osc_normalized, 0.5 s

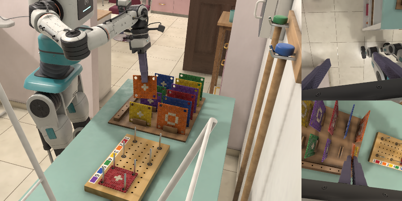R 472 -246 205, 18 -15 -97, -5 -99 14, 5. L 241 350 222, 0 0 -100, 0 -100 0, 128. Base. Camera 668 -1453 775, -12 87 -48, 98 17 6

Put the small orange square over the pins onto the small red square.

[-0.023, -0.463, 0.092, -0.400, -0.259, 0.322, 1.00, 0.000, 0.000, 0.000, 0.000, 0.000, 0.000, -1.00, 0.000, 0.000, 0.000]
